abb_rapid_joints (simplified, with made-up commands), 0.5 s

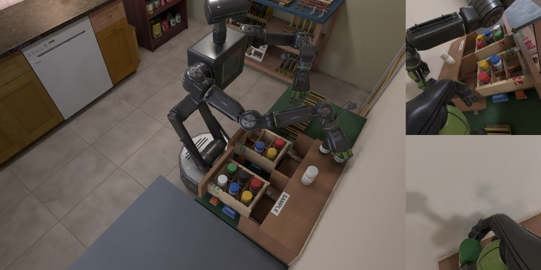R joints 74 1 -44 52 14 -78 87, 739 -57 254, 35 35 -87, 71 -70 0, 43, tips 15 16 125, 23 76 126, 6 73 125, -10 40 66, -22 39 59. L joints 75 47 -58 118 88 -75 3, 419 95 264, 0 -1 -100, -43 90 -1, 49, tips 15 -15 124, 24 -79 125, 6 -79 125, -10 -40 66, -22 -39 59. Torso joints 456. Base. Camera 662 -938 1213, -38 48 -79, 79 61 -1
T_ROB_R: MoveAbsJ [74.5,1.0,-44.4,51.6,14.4,-78.3,87.1], v10, fine, tool0;
T_ROB_R: g_MoveTo 43.0;
T_ROB_R: Set_thumb [15.1,16.3,124.5];
T_ROB_R: Set_index [23.3,75.6,125.7];
T_ROB_R: Set_middle [6.3,73.0,125.3];
T_ROB_R: Set_ring [-10.2,40.4,66.2];
T_ROB_R: Set_little [-21.7,39.0,59.4];
T_ROB_L: MoveAbsJ [74.7,46.9,-58.0,117.8,88.2,-75.3,3.0], v10, fine, tool0;
T_ROB_L: g_MoveTo 48.7;
T_ROB_L: Set_thumb [15.3,-15.0,124.4];
T_ROB_L: Set_index [23.7,-78.7,125.3];
T_ROB_L: Set_middle [5.9,-78.7,125.1];
T_ROB_L: Set_ring [-9.7,-40.2,65.7];
T_ROB_L: Set_little [-21.7,-39.0,59.1];
Set_torso [455.7];
Set_base [0.0,0.0,0.0];

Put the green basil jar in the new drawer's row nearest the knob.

T_ROB_R: g_MoveTo 23.9;
T_ROB_R: Set_thumb [15.2,20.5,123.7];
T_ROB_R: Set_index [23.3,65.9,125.7];
T_ROB_R: Set_middle [6.3,69.7,125.2];
T_ROB_R: Set_ring [-10.2,40.5,65.7];
T_ROB_R: Set_little [-21.4,39.0,59.5];
T_ROB_L: Set_thumb [15.8,-14.9,124.5];
T_ROB_L: Set_index [23.7,-79.4,125.3];
T_ROB_L: Set_middle [6.0,-79.3,125.1];
T_ROB_L: Set_ring [-9.8,-40.2,65.6];
T_ROB_L: Set_little [-21.5,-39.0,59.1];
